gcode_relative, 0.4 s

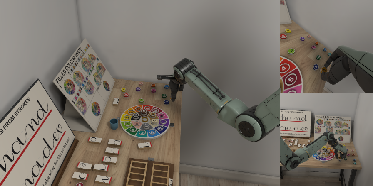R 469 -462 66, 1 0 -100, 7 -100 0, 10, tips 19 34 148, 21 74 149, 8 53 85, -14 49 75. Base. Camera 475 568 815, 13 -80 -59, -99 -17 2

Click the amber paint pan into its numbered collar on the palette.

G91 G1 X89.3 Y49.9 Z11.6 A-0.1 B0.2 C4.8 S0.0
M100 (thumb) 0.0 1.1 -0.1
M100 (middle) 0.1 0.2 -3.8
M100 (ring) 0.0 1.0 -2.8
